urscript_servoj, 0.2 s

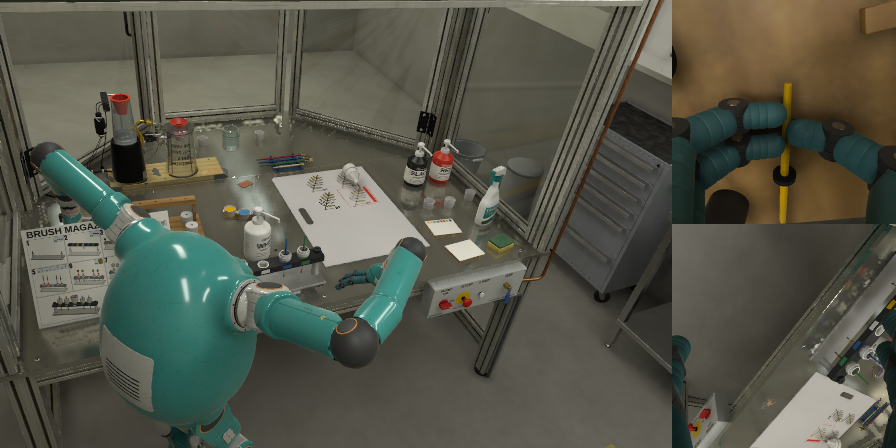R joints 74 132 -58 121 143 -83 -90, 243 -380 344, 4 41 -91, -20 90 39, 126, tips 0 -75 146, 12 74 147, -12 74 147. L joints 61 115 -121 86 -44 31 172, 134 712 17, 4 5 -100, -78 -62 -6, 0, tips 0 10 130, 12 -7 131, -12 -6 131. Torso joints 487. Base. Camera -732 -820 1334, 71 40 -58, 56 -82 11
servoj([1.2869, 2.2967, -1.0149, 2.1119, 2.5014, -1.4546, -1.5651]) # right
rq_move(0) # right
set_thumb([0.000, -0.075, 0.146]) # right
set_index([0.012, 0.074, 0.147]) # right
set_middle([-0.012, 0.074, 0.147]) # right
servoj([1.0604, 1.9988, -2.1050, 1.5075, -0.7641, 0.5485, 2.9964]) # left
rq_move(255) # left
set_thumb([0.000, 0.010, 0.130]) # left
set_index([0.012, -0.007, 0.131]) # left
set_middle([-0.012, -0.006, 0.131]) # left
set_torso([0.487])
set_base([0.000, 0.000, 0.0000])

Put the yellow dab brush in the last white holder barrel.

set_thumb([0.000, 0.004, 0.126]) # left
set_index([0.012, -0.003, 0.129]) # left
set_middle([-0.012, -0.001, 0.128]) # left
set_base([0.000, 0.000, 0.0003])
